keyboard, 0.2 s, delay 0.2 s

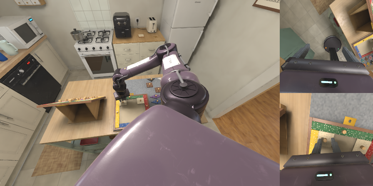R -140 654 431, -7 99 16, 92 0 40, 32. L -502 267 -15, 0 100 0, 54 0 84, 110. Base. Head -57 52. Camera 719, 0 79 61, 100 0 0

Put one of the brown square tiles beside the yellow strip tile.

R> d43 r4 w37 q2 L> d1 w1
